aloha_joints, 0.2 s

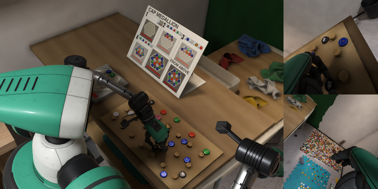R joints 34 107 13 103 106 -87 16, 409 -422 1225, 0 0 -100, 100 0 0, 96, tips 15 -12 123, 21 106 124, 4 106 125, -13 107 122, -28 104 102. L joints 83 42 -84 119 77 -56 2, 403 -15 885, 0 2 -100, -27 96 2, 13, tips 17 -27 107, 17 -65 108, 7 -44 67, -10 -41 60, -21 -40 54. Torso joints 222. Base. Camera -70 -586 1914, 41 58 -70, 82 -57 0
[1.451, 0.741, -1.463, 2.076, 1.343, -0.978, 0.026, 0.13, 0.017, -0.027, 0.107, 0.017, -0.065, 0.108, 0.007, -0.044, 0.067, -0.010, -0.041, 0.060, -0.021, -0.040, 0.054, 0.592, 1.859, 0.226, 1.791, 1.850, -1.520, 0.277, 1.00, 0.015, -0.012, 0.123, 0.021, 0.106, 0.124, 0.004, 0.106, 0.125, -0.013, 0.107, 0.122, -0.028, 0.104, 0.102, 0.222, 0.000, 0.000, 0.000]

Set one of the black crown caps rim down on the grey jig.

[1.446, 0.843, -1.446, 2.108, 1.404, -0.972, -0.058, 0.11, 0.017, -0.028, 0.106, 0.018, -0.063, 0.107, 0.007, -0.044, 0.066, -0.010, -0.041, 0.059, -0.021, -0.040, 0.054, 0.592, 1.860, 0.227, 1.793, 1.851, -1.519, 0.279, 1.00, 0.015, -0.012, 0.123, 0.021, 0.106, 0.124, 0.004, 0.106, 0.125, -0.013, 0.107, 0.122, -0.028, 0.104, 0.102, 0.222, 0.000, 0.000, 0.000]
